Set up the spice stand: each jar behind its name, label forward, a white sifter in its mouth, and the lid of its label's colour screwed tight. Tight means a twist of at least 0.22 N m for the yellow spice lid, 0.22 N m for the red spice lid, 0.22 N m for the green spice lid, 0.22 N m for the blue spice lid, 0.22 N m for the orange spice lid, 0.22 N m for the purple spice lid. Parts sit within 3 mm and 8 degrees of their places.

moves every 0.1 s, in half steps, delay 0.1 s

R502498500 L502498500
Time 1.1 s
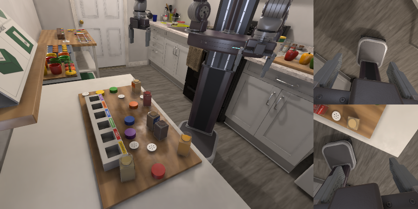C534 R483552482501600500410501544094e526443499 L604554403500600500410500544094e627441438

R502492500 L502492502
R502478502e502480500 L504480503e500482502
R504462503e500464500 L504464503e500464500
R504456503e500458500 L502456500e498458498
R504462501e498462500 L502462500e498462498
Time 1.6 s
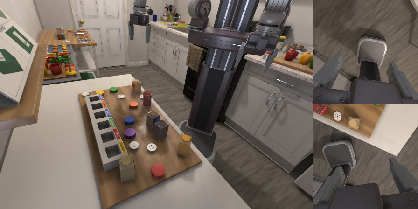C534 R483546482501600500410501544094e527437499 L604547403500600500410500544094e628434438

R502472500e496472497 L502474500e499472496
hold
hold
hold
L504498503
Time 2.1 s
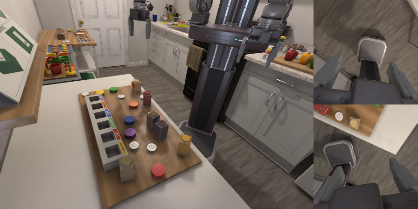C534 R483542482501600500410501544094e526433499 L603544403500600501410500544094e627431438

hold
B501500499
B507501494
B515502486
B524502478
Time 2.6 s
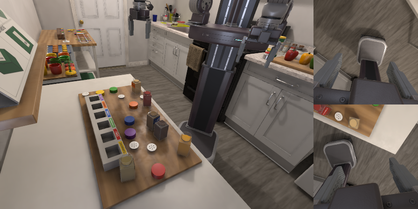C534 R482542483501600500411501546094e525433498 L601543401500600500411500546094e625431435

B533503471
B540504464
B547504457
B553503451
B557504448
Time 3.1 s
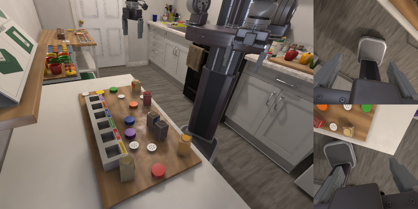C534 R471542481501600500419501559094e516433490 L576544383500600500419500558094e605431413

B560504445
B563504443
B564504442
B563504443
B561504444
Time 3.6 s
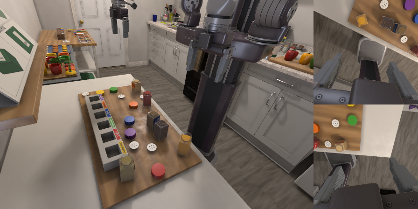C534 R453542481501600500433501575094e500433481 L535544363501600500433500575094e570431387

B559504446
B554504451
B548504456
B542503461
B535503468
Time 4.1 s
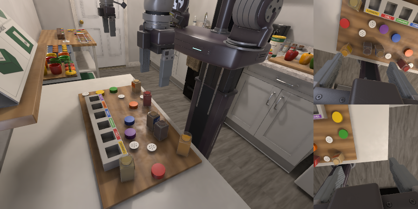C534 R439542485501600500448501585094e485433476 L498544354501600500448500585094e538431371

B527503476
B518502484
B509501492
hold
hold
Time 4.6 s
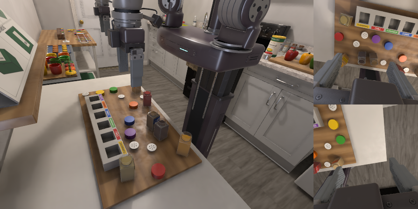C534 R435542487501600500453501588094e481433475 L487544353501600500453500588094e527430367

hold
hold
hold
hold
hold
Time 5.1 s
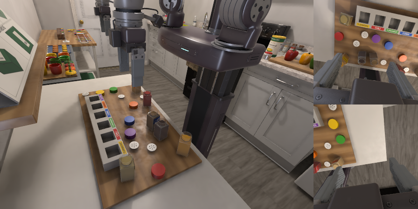C534 R435542487501600500453501588094e480433475 L487544352501600500452500588094e527431367

hold
hold
R504500499500502500466 L504500499
R507508495500508500500 L511510493500504500500
R516520490500520502500 L524526485500508502500
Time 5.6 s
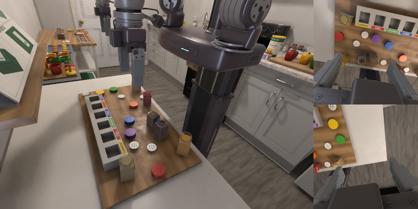C534 R436544486501600500457501590060e480433475 L489545352501600500454500589094e527431367

R538548477500544502500 L555554469500512502500
R564576463500566500500 L583578453500512500500
R586592448500564500500 L603580446
R600598435500554500500 L609564441
R606600434500548500500 L612536439498496500500
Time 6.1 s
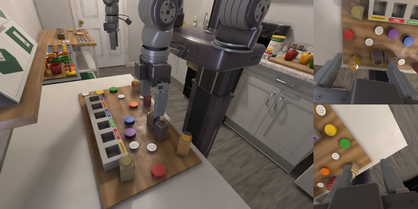C534 R456567474501600500508500600060e475440472 L513564339500600501460499592094e527439353

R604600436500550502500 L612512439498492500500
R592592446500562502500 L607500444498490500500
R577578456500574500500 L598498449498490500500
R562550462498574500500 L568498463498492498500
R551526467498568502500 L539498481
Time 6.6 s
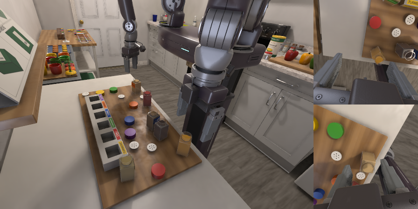C534 R478587461501600501564499576060e467460461 L536564326500600501453499588094e543439340

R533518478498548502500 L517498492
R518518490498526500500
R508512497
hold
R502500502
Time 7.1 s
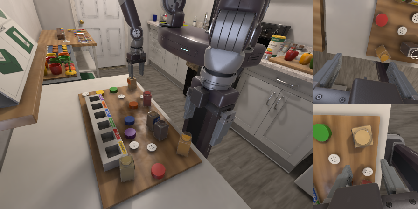C534 R481590459501600500577499564060e466464456 L537564326500600500453500588094e544439340

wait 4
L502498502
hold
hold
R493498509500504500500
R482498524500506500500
